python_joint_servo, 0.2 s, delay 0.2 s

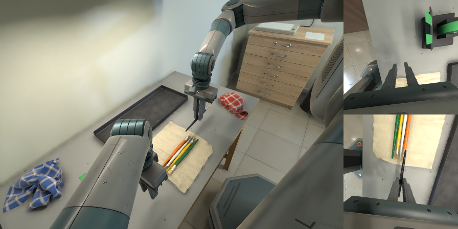R joints 80 12 -107 109 -107 76 11, 459 29 851, 0 0 -100, 100 0 0, 12. L joints 62 77 -88 127 68 -73 -37, 403 415 863, 0 0 -100, 100 0 0, 26. Torso joints 775. Base. Camera 194 531 1378, 48 -56 -67, -79 -61 -5
right.servo_j([1.393, 0.203, -1.874, 1.907, -1.859, 1.318, 0.199])
right.gripper.move(0.012)
left.servo_j([1.079, 1.346, -1.544, 2.219, 1.195, -1.281, -0.644])
left.gripper.move(0.026)
torso.move(0.775)
base.move(0.000, 0.000, 0.000)

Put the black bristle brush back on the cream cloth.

right.servo_j([1.364, -0.035, -1.854, 1.762, -1.838, 1.345, 0.287])
right.gripper.move(0.002)
left.servo_j([1.080, 1.346, -1.544, 2.220, 1.196, -1.283, -0.643])
